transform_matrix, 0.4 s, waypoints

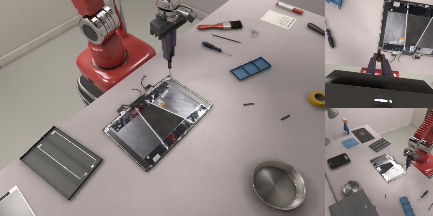R 343 70 135, -4 0 -100, -5 -100 1, 17. Camera 797 -412 720, -43 39 -82, 74 67 -6
matrix: 0.998 -0.047 -0.044 0.343 -0.047 -0.999 -0.005 0.070 -0.043 0.007 -0.999 0.135; gripper: 0.017

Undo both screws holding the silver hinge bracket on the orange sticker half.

matrix: 0.998 -0.052 0.021 0.334 -0.049 -0.992 -0.115 0.085 0.027 0.114 -0.993 0.137; gripper: 0.008
